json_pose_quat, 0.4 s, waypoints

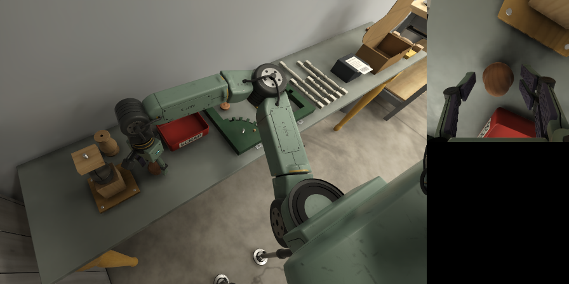R 590 249 47, -6 -3 -100, 85 52 -6, 71. Base. Camera 258 264 690, 43 -31 -85, -48 -87 8
{"arm": {"position": [0.590, 0.249, 0.047], "rotation": [0.017, -0.488, -0.872, 0.026], "gripper": 0.071}, "base": [0.000, 0.000, 0.000]}

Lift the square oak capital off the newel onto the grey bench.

{"arm": {"position": [0.591, 0.249, 0.052], "rotation": [0.030, -0.495, -0.868, 0.021], "gripper": 0.082}}
